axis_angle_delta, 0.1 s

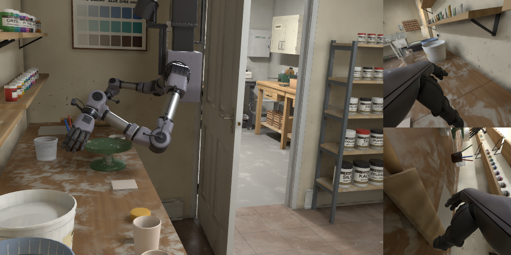R 533 -563 89, 65 -11 -75, 19 98 2, 78, tips 15 0 124, 25 93 126, 5 94 125, -15 94 122, -37 90 109. L 491 539 177, 45 10 -89, 4 -100 -9, 96, tips 15 12 123, 26 -105 124, 5 -106 125, -16 -106 122, -40 -102 103. Base. Camera 205 2080 605, -13 -97 -22, -99 12 4

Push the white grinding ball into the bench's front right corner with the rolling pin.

right position: -0.8 0.1 3.9; rotation: -0.98 0.17 0.00 3.0; thumb: 0.0 0.0 0.1; index: 0.0 0.0 0.0; middle: 0.0 0.0 0.0; ring: 0.0 0.0 0.0; little: 0.0 0.2 -0.1
left position: 0.0 0.0 0.0; thumb: 0.0 0.0 0.0; index: 0.0 0.0 0.0; middle: 0.0 0.0 0.0
base: 0.0 0.0 0.0
